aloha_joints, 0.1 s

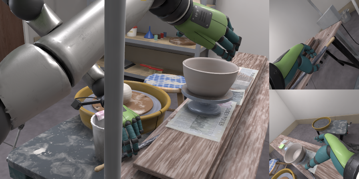R joints 2 25 -5 119 10 -60 92, 564 -253 946, 60 57 -56, 63 -77 -10, 96, tips 15 -12 123, 21 106 124, 4 106 125, -13 107 122, -28 104 102. L joints 44 -4 -111 23 1 45 37, 455 -123 607, 11 -45 -89, 16 89 -43, 34, tips 15 -23 124, 23 -72 125, 6 -71 125, -10 -40 66, -22 -39 59. Camera 84 -685 1065, 52 77 -37, 84 -55 4
[0.762, -0.072, -1.936, 0.402, 0.020, 0.782, 0.644, 0.35, 0.015, -0.023, 0.124, 0.023, -0.072, 0.125, 0.006, -0.071, 0.125, -0.010, -0.040, 0.066, -0.022, -0.039, 0.059, 0.037, 0.442, -0.089, 2.084, 0.169, -1.044, 1.608, 1.00, 0.015, -0.012, 0.123, 0.021, 0.106, 0.124, 0.004, 0.106, 0.125, -0.013, 0.107, 0.122, -0.028, 0.104, 0.102]

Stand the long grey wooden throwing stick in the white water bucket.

[0.718, -0.030, -1.774, 0.466, -0.090, 0.719, 0.673, 0.28, 0.015, -0.025, 0.124, 0.023, -0.068, 0.125, 0.006, -0.068, 0.125, -0.010, -0.040, 0.067, -0.021, -0.039, 0.058, 0.037, 0.442, -0.089, 2.084, 0.169, -1.043, 1.608, 1.00, 0.015, -0.012, 0.123, 0.021, 0.106, 0.124, 0.004, 0.106, 0.125, -0.013, 0.107, 0.122, -0.028, 0.104, 0.102]
